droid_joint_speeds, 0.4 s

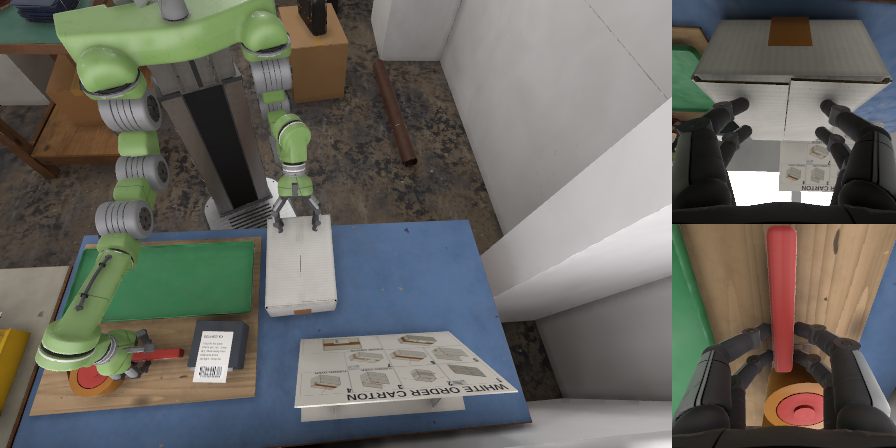R joints 21 49 39 23 58 -145 58, 634 -411 841, 0 0 -100, 93 -36 0, 22, tips 18 -21 147, 18 17 147, -18 17 147, -18 -19 147. L joints -11 -18 77 91 71 -151 -34, 508 83 929, 55 -24 -80, 38 92 -1, 79, tips 18 48 147, 18 -47 146, -18 -48 147, -18 48 147. Torso joints 512. Base. Camera 909 -50 1713, -40 26 -88, 46 89 5

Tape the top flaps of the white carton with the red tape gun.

[0.00, 0.00, 0.01, 0.00, 0.00, 0.00, 0.00, 0.99, 0.000, 0.082, -0.040, 0.000, -0.101, -0.067, 0.000, -0.095, -0.067, 0.000, 0.101, -0.068, 0.00, 0.00, 0.00, 0.00, 0.00, 0.00, 0.00, 0.26, 0.000, 0.000, 0.000, 0.000, -0.007, -0.002, 0.000, 0.000, 0.000, 0.000, 0.000, 0.000, 0.000, 0.000, 0.000, 0.000]
